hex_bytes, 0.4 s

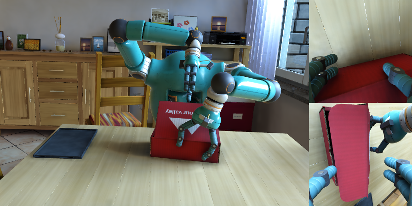R 135 215 1056, -10 82 -56, -11 -57 -81, 78, tips 0 -48 146, 12 47 147, -12 46 146. L 139 370 899, -33 94 3, -90 -33 29, 74, tips 0 46 146, 12 -45 146, -12 -45 146. Base. Camera 422, 1 24 97, 100 -3 0

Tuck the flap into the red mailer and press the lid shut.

7FD93D83D97480D80665B8007F08028007CA7FD8007D67FF80080080080080080068C800800800800800800800800800800800800
